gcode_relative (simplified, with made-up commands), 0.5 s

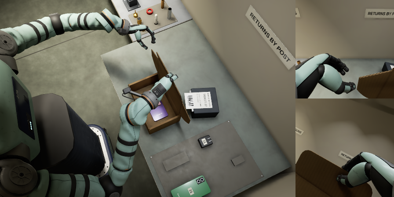R 610 -43 278, 60 47 -65, 71 6 70, 0, tips 14 31 104, 18 46 106, 4 42 105. L 606 182 190, 30 -64 -71, -91 -42 0, 30, tips 12 -18 105, 18 -60 105, 4 -61 105. Base. Camera 426 -387 1019, 10 37 -92, 94 -33 -3

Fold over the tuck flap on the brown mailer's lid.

T1 G91 G1 X-24.0 Y-2.1 Z-14.1 A1.2 B-15.7 C0.0 S0.0
T1 M100 (thumb) -1.2 -0.2 0.4
T1 M100 (middle) -0.1 0.9 1.0
T2 G91 G1 X0.0 Y0.0 Z0.0 A0.0 B0.0 C0.0 S30.0
